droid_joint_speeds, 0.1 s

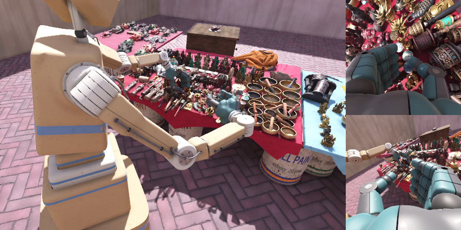R joints 50 16 61 100 -77 26, 696 5 650, 11 99 -7, 94 -12 -33, 42, tips 0 -36 180, 43 32 183, 14 32 183, -14 32 183, -43 32 183. L joints 46 46 46 73 -66 -13, 744 476 483, 50 -37 -79, -86 -28 -42, 29, tips 0 29 180, 43 -25 183, 14 -25 183, -14 -25 183, -43 -25 183. Torso joints 183. Camera 80 -767 1207, 35 74 -57, 91 -41 4

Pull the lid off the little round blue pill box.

[-0.02, 0.01, 0.03, 0.01, 0.00, 0.01, 0.73, 0.000, 0.000, 0.000, 0.000, 0.000, 0.000, 0.000, 0.000, 0.000, 0.000, 0.000, 0.000, 0.000, 0.000, 0.000, -0.08, 0.07, 0.32, -0.01, -0.12, 0.21, 0.81, 0.000, 0.000, 0.000, 0.000, 0.000, 0.000, 0.000, 0.000, 0.000, 0.000, 0.000, 0.000, 0.000, 0.000, 0.000, 0.001]
